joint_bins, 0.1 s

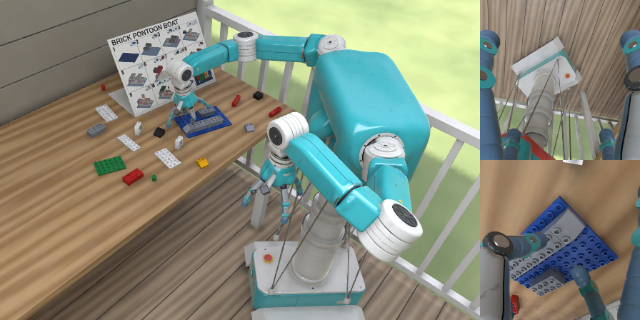R joints 69 42 -60 72 -101 101 -76, 528 -267 76, -17 -10 -98, 45 -89 1, 37, tips 0 -25 122, 85 0 117, 0 25 123, -85 0 117. L joints 87 92 -57 127 -64 99 72, 333 329 302, 0 0 -100, 97 24 0, 126, tips 0 73 123, 73 0 123, 0 -73 123, -73 0 123. Torso joints 392. Base. Camera 565 1072 1134, -13 -72 -68, -99 9 10

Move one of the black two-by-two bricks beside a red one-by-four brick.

128 128 128 128 128 128 128 78 128 128 128 130 128 126 128 128 128 126 128 126 128 128 128 128 128 128 128 255 128 128 128 128 128 128 128 128 128 128 128 128 128 128 128 128
